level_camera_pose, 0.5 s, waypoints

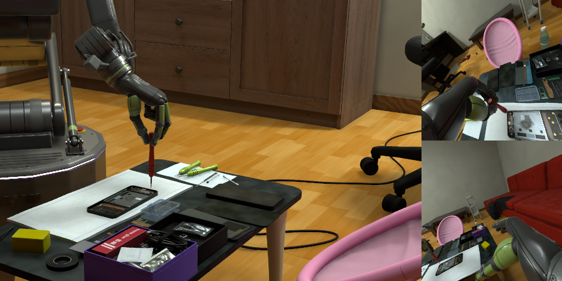R -563 278 1194, 85 50 16, 31 -22 -93, 96, tips 15 -12 123, 21 106 124, 4 106 125, -13 107 122, -28 104 102. L -120 394 1338, 7 100 -7, -99 8 8, 0, tips 13 -41 124, 24 -56 126, 6 -54 125, -11 -43 56, -22 -42 51. Camera 796, 1 28 96, 100 -2 0
R359569549585550516531478407096t500500500i500500500m500500500r500500500l500500500 L470599585507600493401508508000t500500500i500500500m500500500r500500500l500500500

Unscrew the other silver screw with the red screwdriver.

R359569549585550516531478408096 L471599585499600490443507582000t503491497i498508497m500501500
